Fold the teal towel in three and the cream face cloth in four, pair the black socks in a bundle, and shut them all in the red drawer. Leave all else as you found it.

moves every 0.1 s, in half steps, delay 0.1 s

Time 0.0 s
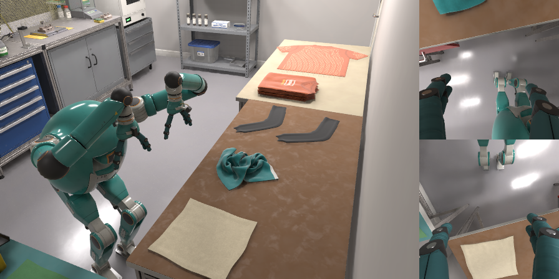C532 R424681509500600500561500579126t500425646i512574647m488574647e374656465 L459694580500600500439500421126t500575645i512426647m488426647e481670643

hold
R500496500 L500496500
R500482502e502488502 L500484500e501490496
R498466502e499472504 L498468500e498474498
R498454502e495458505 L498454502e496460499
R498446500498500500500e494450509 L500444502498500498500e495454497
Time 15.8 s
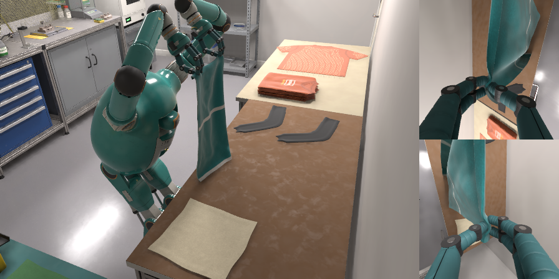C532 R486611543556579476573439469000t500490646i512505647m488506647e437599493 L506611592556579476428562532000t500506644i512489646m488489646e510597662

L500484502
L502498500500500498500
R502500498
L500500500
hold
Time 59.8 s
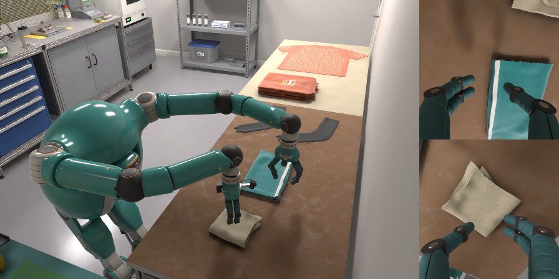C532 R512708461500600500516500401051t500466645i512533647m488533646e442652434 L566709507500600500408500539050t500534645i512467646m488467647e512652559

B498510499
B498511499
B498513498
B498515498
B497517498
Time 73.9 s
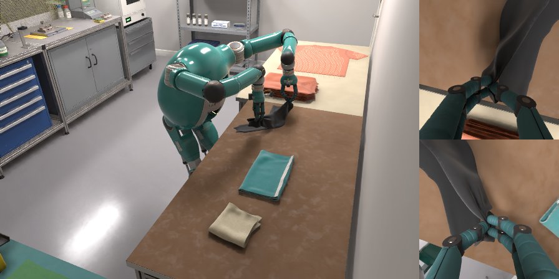C532 R553710630504599487526486405000t500491646i512505647m488504647e501652583 L604711683514599496405515528000t500509646i512496647m488496647e609645758

R465540534 L462540535
R467540532 L467540534
R470536529 L472536529
R477530524 L477530524
R487516514 L487516514
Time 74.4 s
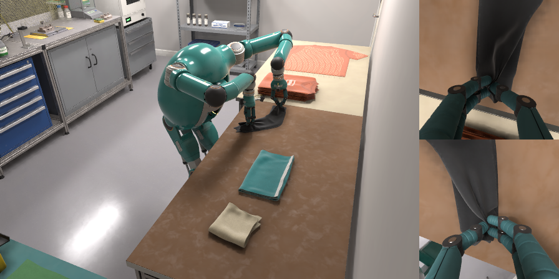C532 R544721639503599486527486405000t500491646i512505647m488504647e502657584 L594721692514599496405514527000t500509646i512496647m488496647e608647764

L495506503
hold
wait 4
Ri500485492 Lt500479489i500516492
Rt500512493i500493496m500493496 Lt500488493i500507495m500506496
Rt500493498i500512499m500512499 Lt500507498i500488499m500487500
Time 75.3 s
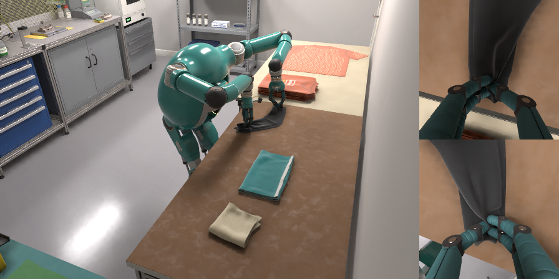C532 R542723640503599487527486405000t500491646i512505647m488504647e502658584 L593723693513599496405514527000t500509646i512496647m488496647e607648765

Rt500477500i500525500m500524500 Lt500522499i500476499m500475500
Rt500474500i500528500m500528500 Lt500526500i500472500m500472500
Ri500519500 Lm500480500
Rt500492500m500510500 Lt500508500i500490500m500491500
Ri500502500m500503500
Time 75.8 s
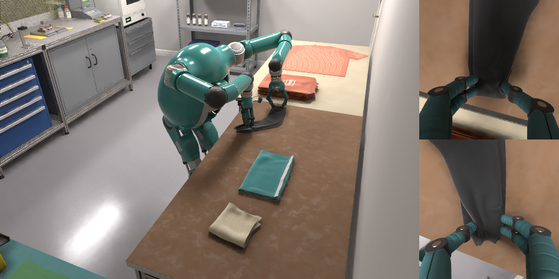C532 R542723640503599487527486405046t500467645i512531646m488530647e502658584 L593723693513599496405514527046t500533645i512470646m488470646e607648765

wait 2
R500500502 L498498500
hold
R500498502
L500500502
R500498502 L498498502
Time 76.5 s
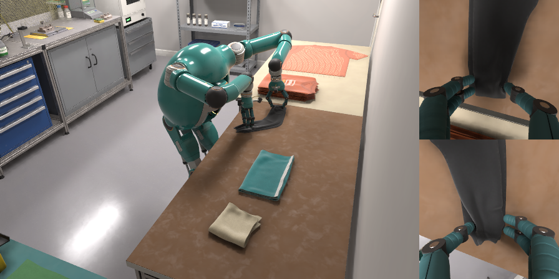C532 R542722641503599487527486405051t500465646i512533646m488533647e503658584 L592723693513599496405514527050t500535645i512467646m488467647e607648765

R496494509 L489494504
R494486517 L483486505
R494484517 L485484505e498502498
R498484512 L489484504e502518502
R498484508e504494503 L492486500e504536503
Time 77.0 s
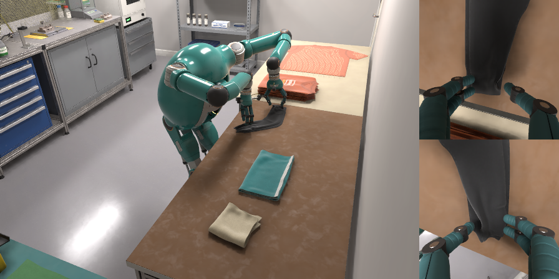C532 R541720643503599486527486405051t500465646i512533646m488533647e504657586 L590720694514599496405514527050t500535645i512467646m488467647e607647765

R498484508e504488503 L490486498502502498500e509560496
R498484508 L492484500500500498500e506580499
R497474505500490500500 L497474505500488502500e502554502
R496456499502474502500 L503454505498474502500
R494456491503452505500 L508454500497454504500
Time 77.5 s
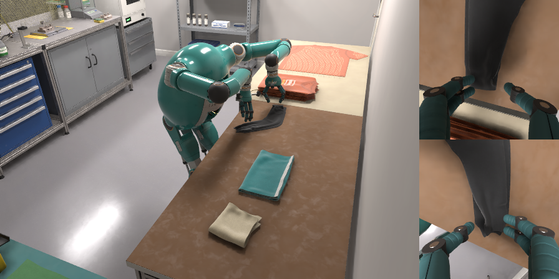C532 R541715645504599487530486406051t500465646i512533646m488533647e505653586 L587715695513599497404513524050t500535645i512467646m488467647e608661766

R491472484503432505500 L513470498497432505500
R491490484505420507500 L515488499496420507500
R493496486504416509500 L515494499496416507500
R493500486504416509500 L514498501496416507500
R493500484505416507500 L512500500496416507500
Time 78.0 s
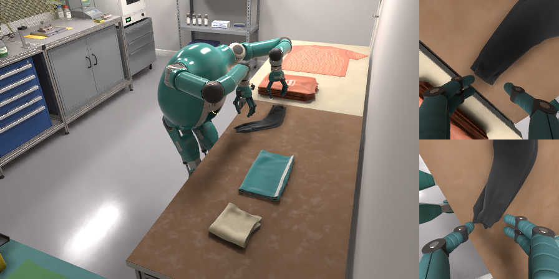C532 R539708642505600493580492440051t500465646i512533646m488533647e499651582 L590708695509600500407508464050t500535645i512467646m488467647e608658765

R493502484505416507500e475504485 L512500500496416507500
R493502484503416507500 L512500500496416507500
R493502486503426507500 L514502501497426505500
R494502489503442507500 L510502500497442504500
R497500493502462502500 L506500499497464504500
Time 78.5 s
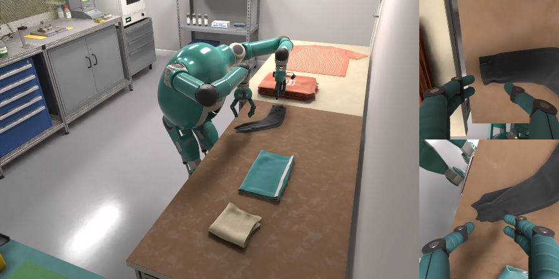C532 R537708638502600499599498511051t500465646i512533646m488533647e493653578 L594709695501600501457502410050t500535645i512467646m488467647e607657767

R498500498
L500500500500496500500
R500500500500500502500 L500500500
hold
hold
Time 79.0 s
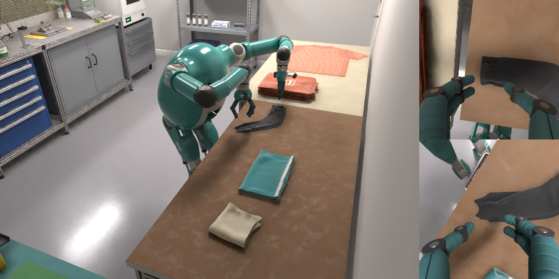C532 R536708637500600500596500528051t500465646i512533646m488533647e492654577 L594708695500600500473500404050t500535645i512467646m488467647e607657768

R495514503501500494500 L500512500496502501500
R489534506505500487500 L502532500487502504500
R484552507505502485500 L502550502483502505500
R482564507506502483500 L502562502481502504500
R489562506503500486500 L500562500485502503500
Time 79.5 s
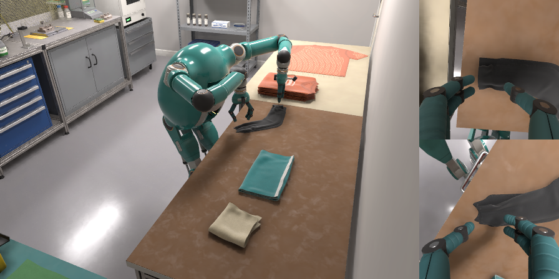C532 R534715639507600502596492527051t500465646i512533646m488533647e488659576 L595715695498600493472493404050t500535645i512467646m488467647e604656774

R496552501 L500550498493500503500
R500534500 L500534498
R500518500 L500518500
R500506500 L500506500
Rt500501500
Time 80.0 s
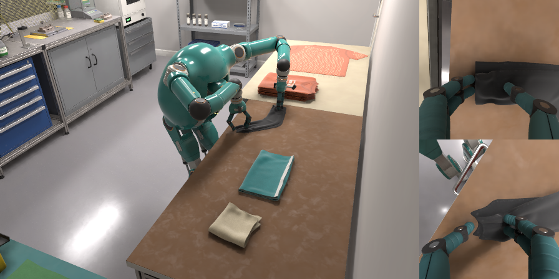C532 R533726639513599504595486527051t500465646i512533646m488533647e485667574 L595726695496599487472486405050t500535645i512467646m488467647e603659777

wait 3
L500502500m500499500
L500504500
hold
L500506498
Li500500501m500499501
Li500500501m500499501
hold
